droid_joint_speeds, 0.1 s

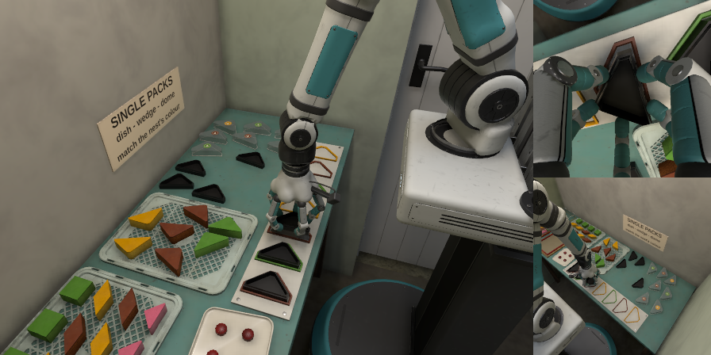R joints -23 25 137 0 18 4, 379 134 43, 0 0 -100, 95 31 0, 57, tips 0 -36 146, 35 -11 146, 22 30 146, -21 29 146, -34 -11 147. Torso joints 717. Base. Camera 234 736 662, 26 -74 -62, -94 -33 0

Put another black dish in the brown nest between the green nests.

[-0.01, 0.13, -0.03, -0.01, -0.10, 0.07, 0.74, 0.000, 0.000, 0.000, 0.000, 0.000, 0.000, 0.000, 0.000, 0.000, 0.000, 0.000, 0.000, 0.000, 0.000, 0.000, 0.000, 0.000, 0.000, 0.00]
